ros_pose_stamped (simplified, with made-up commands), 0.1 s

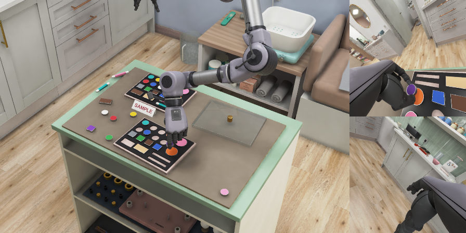R 544 -327 104, 0 0 -100, 100 0 0, 96, tips 15 -12 123, 26 105 124, 5 106 125, -16 106 122, -40 102 103. L 195 593 78, 0 0 -100, 34 -94 0, 12, tips 15 -28 124, 22 -66 126, 5 -44 65, -12 -41 58, -27 -39 53. Base. Camera -82 1749 1222, 17 -74 -65, -97 -23 0
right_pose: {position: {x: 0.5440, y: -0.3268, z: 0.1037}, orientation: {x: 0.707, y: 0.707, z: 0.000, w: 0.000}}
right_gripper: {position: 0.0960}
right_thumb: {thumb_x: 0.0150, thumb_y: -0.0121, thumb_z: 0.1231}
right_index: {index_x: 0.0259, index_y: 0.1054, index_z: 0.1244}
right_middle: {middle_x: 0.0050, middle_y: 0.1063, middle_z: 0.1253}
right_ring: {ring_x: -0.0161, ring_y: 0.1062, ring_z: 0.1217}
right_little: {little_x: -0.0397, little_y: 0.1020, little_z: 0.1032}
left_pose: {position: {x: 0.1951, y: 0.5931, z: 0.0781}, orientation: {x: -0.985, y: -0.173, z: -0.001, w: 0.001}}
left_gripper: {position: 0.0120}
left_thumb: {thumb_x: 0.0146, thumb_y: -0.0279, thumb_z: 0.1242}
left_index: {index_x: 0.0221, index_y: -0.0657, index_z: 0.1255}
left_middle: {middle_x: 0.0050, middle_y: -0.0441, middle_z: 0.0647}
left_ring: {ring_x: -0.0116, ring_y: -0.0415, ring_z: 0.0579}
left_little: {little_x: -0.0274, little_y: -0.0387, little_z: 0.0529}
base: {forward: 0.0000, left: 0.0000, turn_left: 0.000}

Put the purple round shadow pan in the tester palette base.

right_pose: {position: {x: 0.5441, y: -0.3270, z: 0.1037}, orientation: {x: 0.707, y: 0.707, z: 0.000, w: 0.000}}
left_pose: {position: {x: 0.2232, y: 0.5431, z: 0.0761}, orientation: {x: -0.991, y: -0.134, z: -0.001, w: 0.001}}
left_gripper: {position: 0.0000}
left_thumb: {thumb_x: 0.0159, thumb_y: -0.0351, thumb_z: 0.1223}
left_index: {index_x: 0.0222, index_y: -0.0585, index_z: 0.1238}
left_middle: {middle_x: 0.0050, middle_y: -0.0448, middle_z: 0.0642}
left_ring: {ring_x: -0.0115, ring_y: -0.0413, ring_z: 0.0581}
left_little: {little_x: -0.0271, little_y: -0.0386, little_z: 0.0531}
base: {forward: 0.0000, left: 0.0002, turn_left: 0.000}
